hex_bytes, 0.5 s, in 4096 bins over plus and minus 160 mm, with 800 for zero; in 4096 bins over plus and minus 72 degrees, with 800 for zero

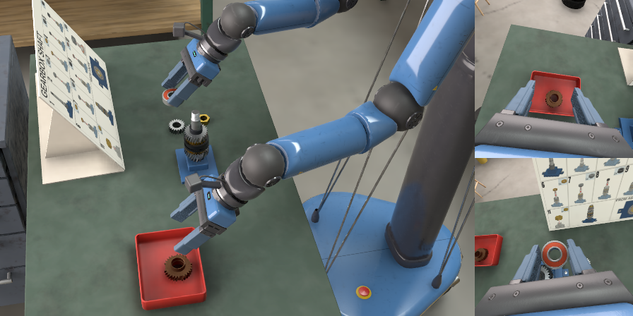R -120 958 1116, -64 74 -19, -29 0 96, 49. L -80 998 757, -66 74 -10, -15 0 99, 68. Base. Camera 1155, 2 72 69, 100 -3 0

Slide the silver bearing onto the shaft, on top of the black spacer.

72859166480080080095580080080080080080046A800800800
